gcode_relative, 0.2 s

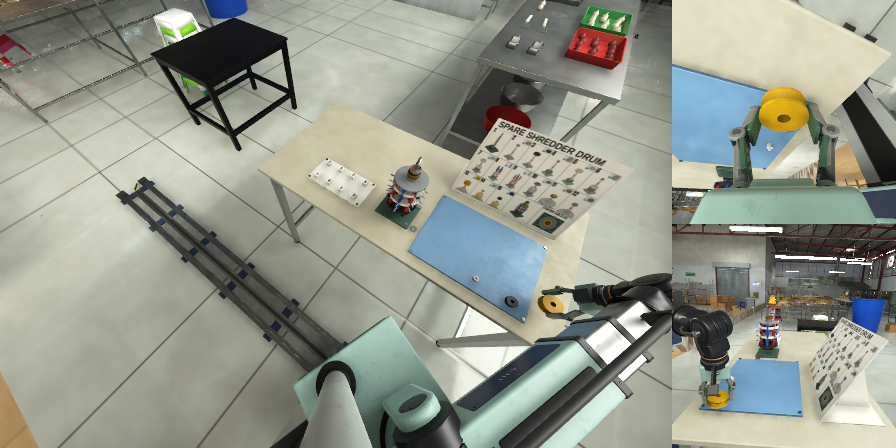R 618 -19 58, -17 18 -97, -73 -69 0, 57. Base. Camera -10 226 783, 26 42 -87, 85 -53 0

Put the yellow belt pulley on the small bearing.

G91 G1 X-7.7 Y41.3 Z28.3 A0.2 B-1.2 C0.5 S47.4
